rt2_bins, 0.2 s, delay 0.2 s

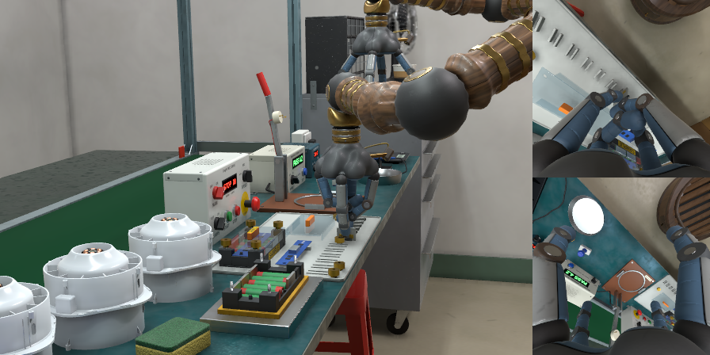R 621 -349 275, 0 0 -100, 0 100 0, 195, tips 0 -110 179, 109 0 179, 0 109 179, -109 0 179. L 595 155 36, 0 0 -100, -100 -3 0, 0, tips 0 -14 154, 9 -1 180, 0 25 113, -11 -1 180. Base. Camera 272 1627 426, 32 -93 -18, -95 -32 -3

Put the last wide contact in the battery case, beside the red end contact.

0 128 128 128 128 128 128 0 128 128 128 128 128 128 128 128 128 128 128 128 128 128 136 128 128 127 255 128 128 128 128 128 128 128 128 128 128 128 128 128 128 128
